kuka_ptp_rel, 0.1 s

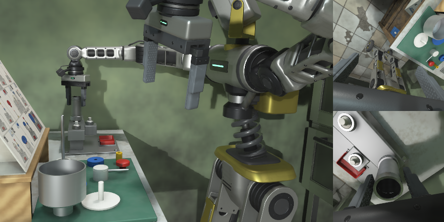R joints 97 58 -102 48 97 -88 -68, 504 -533 170, 0 0 -100, 85 -53 0, 56. L joints 146 72 -124 93 -58 104 -136, 380 375 351, 0 -25 -97, 34 -91 24, 110. Torso joints 475. Base. Camera 544 894 416, -29 -94 -19, -96 29 4

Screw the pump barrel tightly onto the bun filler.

R: PTP_REL {A1 -0.45, A2 -0.13, A3 0.90, A4 -0.14, A5 -0.64, A6 -0.35, A7 -11.09}
L: PTP_REL {A1 -0.05, A2 -0.02, A3 -0.02, A4 -0.06, A5 0.00, A6 -0.03, A7 -0.06}
